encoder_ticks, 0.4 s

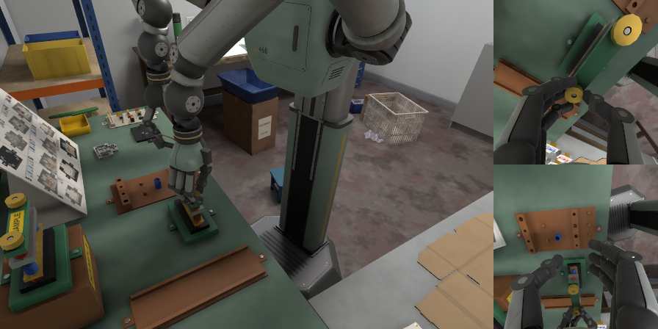R joints 121 32 -120 126 -65 13 13, 422 -144 185, 0 0 -100, -98 21 0, 39, tips 0 -29 145, 23 28 147, 0 28 147, -23 28 147. L joints 123 11 -136 110 -45 17 -158, 488 85 138, 3 3 -100, -95 -31 -3, 22, tips 0 18 143, 23 -8 142, 0 -22 147, -23 -9 143. Torso joints 742. Base. Camera 750 564 600, -54 -61 -58, -75 66 0
3425,2411,684,3486,1307,2202,2196,39,0,-29,145,23,28,147,0,28,147,-23,28,147,3451,2169,500,3304,1533,2242,246,22,0,18,143,23,-8,142,0,-22,147,-23,-9,143,742,0,0,2048

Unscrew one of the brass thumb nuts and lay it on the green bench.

3425,2410,684,3484,1306,2203,2195,39,0,-29,145,23,27,147,0,27,147,-23,27,147,3378,2215,604,3272,1395,2223,765,7,0,-2,135,23,-5,142,0,-3,141,-23,-7,142,742,0,0,2048
